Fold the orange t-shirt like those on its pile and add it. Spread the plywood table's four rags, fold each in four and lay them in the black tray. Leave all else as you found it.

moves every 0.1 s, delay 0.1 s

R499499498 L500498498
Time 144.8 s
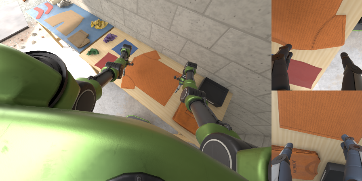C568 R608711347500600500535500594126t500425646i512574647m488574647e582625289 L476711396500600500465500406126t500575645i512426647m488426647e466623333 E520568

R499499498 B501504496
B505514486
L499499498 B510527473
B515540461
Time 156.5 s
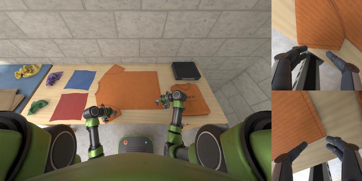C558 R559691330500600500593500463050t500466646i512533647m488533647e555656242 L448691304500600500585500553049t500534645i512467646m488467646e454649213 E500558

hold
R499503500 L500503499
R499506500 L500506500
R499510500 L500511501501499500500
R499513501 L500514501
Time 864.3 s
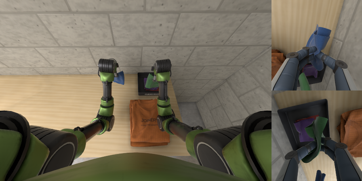C558 R540644369500600508494508401000t500492643i512509645m488509645e550647283 L462635375500597526494474596000t500506643i512491645m488491645e452647283 E500558

R500521496493500500500
R500521499493500500500
R500520503494500500500
R500519508495500500500
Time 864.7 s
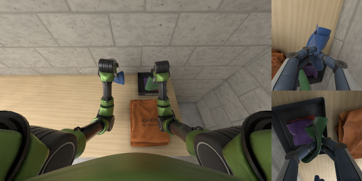C558 R540651368500600500494500400000t500492643i512509645m488509645e550648282 L462635375500597526494474596000t500506643i512491645m488491645e452647283 E500558

R500517511496500500500
R500516514496500500500
R500515515
R500514516498500500500
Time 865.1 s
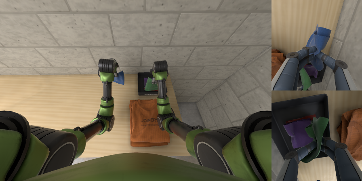C558 R540656371500600495494495400000t500492643i512509645m488509645e550647284 L462635375500597526494474596000t500506643i512491645m488491645e452647283 E500558

R500514516
R500513516499500500500
R500513516
R499513516
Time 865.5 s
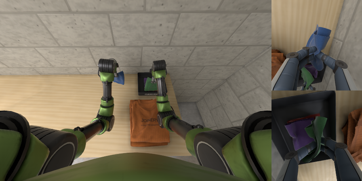C558 R540661377500600493494493400000t500492643i512509645m488509645e550645287 L462635375500597526494474596000t500506643i512491645m488491645e452647283 E500558

R499513516
R500513516
R500511513
R500509510
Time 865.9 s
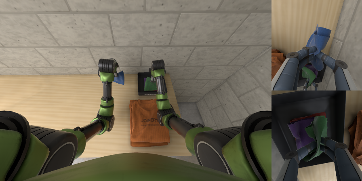C558 R540666382500600493494493400000t500492643i512509645m488509645e550643290 L462635375500597526494474596000t500506643i512491645m488491645e452647283 E500558

R500505506
hold
hold
hold
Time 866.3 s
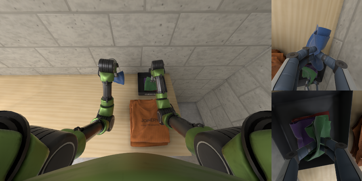C558 R540667384500600493494493400000t500492643i512509645m488509645e550643291 L462635375500597526494474596000t500506643i512491645m488491645e452647283 E500558

R500502501501500500500
R500505504
R500509507502500500500
R500511509
R500513510503500500500
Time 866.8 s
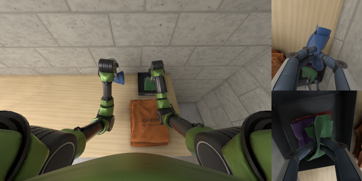C558 R540669386500600494494494400000t500492643i512509645m488509645e550643291 L462635375500597526494474596000t500506643i512491645m488491645e452647283 E500558

R500514511
R500515511503500500500
R500515511503500500500
R500515510503500500500
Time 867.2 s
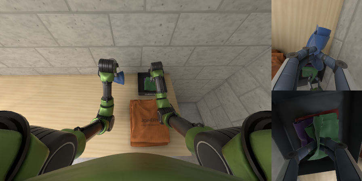C558 R540674389500600496494496400000t500492643i512509645m488509645e550643292 L462635375500597526494474596000t500506643i512491645m488491645e452647283 E500558

R500515510503500500500
R500513508
R500510506502500500500
R500506503
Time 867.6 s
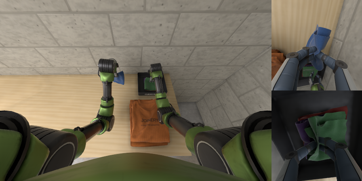C558 R540679393500600499494499400000t500492643i512509645m488509645e550642292 L462635375500597526494474596000t500506643i512491645m488491645e452647283 E500558

R500503501
hold
hold
hold
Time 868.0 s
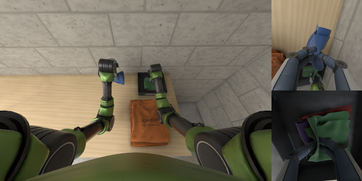C558 R540680394500600500494500400000t500492643i512509645m488509645e550642292 L462635375500597526494474596000t500506643i512491645m488491645e452647283 E500558

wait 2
Rt500512495i500490496m500490496
R500499500t500508496i500493497m500493497
Rt500507498i500494498m500494498
R500498501t500504499i500496499m500497499
R500498501t500496501i500503500m500503500
R500498502t500491502i500507501m500507501
R500498503m500506501
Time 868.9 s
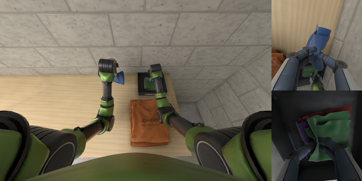C558 R540680394500600500494500400002t500491644i512510646m488510646e550642292 L462635375500597526494474596000t500506643i512491645m488491645e452647283 E500558

R500498503t500491501i500508501m500508501
R500498504t500495500i500505500m500505500
R500498504t500495500i500505500m500506500
R500498505t500496500i500504500
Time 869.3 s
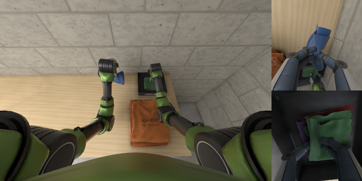C558 R540680395500600500494500400020t500481645i512518647m488518646e550641293 L462635375500597526494474596000t500506643i512491645m488491645e452647283 E500558

R500498507t500495500i500505500m500505500
R500497509
R500496509
R499496508
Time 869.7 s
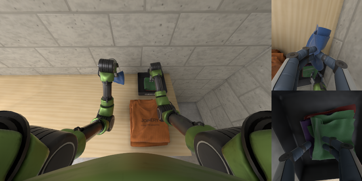C558 R540679397500600500494500400030t500476645i512523647m488523646e550640296 L462635375500597526494474596000t500506643i512491645m488491645e452647283 E500558

R499496505
hold
hold
hold
